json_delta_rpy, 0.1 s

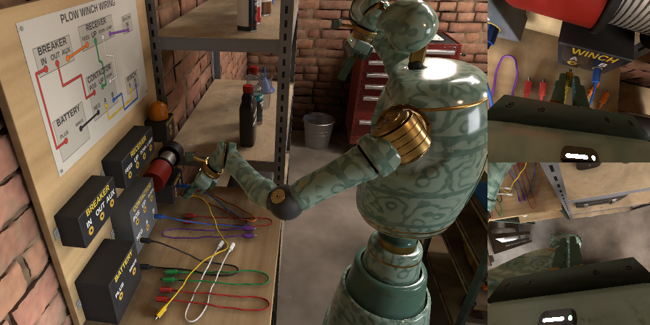R 264 -105 418, 32 12 -94, 35 -94 0, 6. L 669 217 60, 62 17 -77, 26 -97 0, 13. Base. Camera 64 1118 794, 35 -79 -50, -92 -40 0

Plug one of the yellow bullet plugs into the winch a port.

{"right": {"grip": 0.07}, "left": {"position": {"x": 2.3, "y": 0.3, "z": 0.2}, "grip": 0.00}}
